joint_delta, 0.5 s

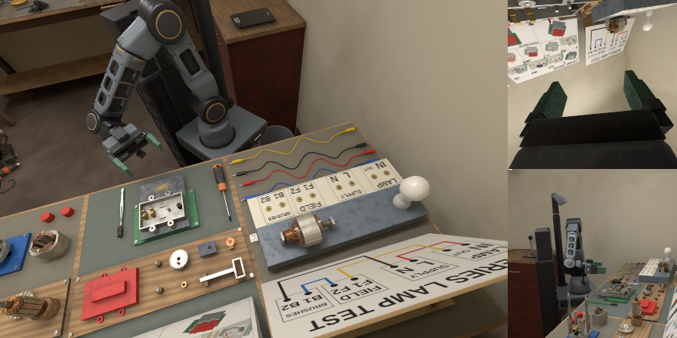R joints 105 3 129 73 95 46, 161 -317 158, 99 0 -15, 0 100 1, 94. Torso joints 311. Base. Camera 677 -396 643, -42 40 -82, 76 65 -8

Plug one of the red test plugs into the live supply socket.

R262383490475342621500 B500500500
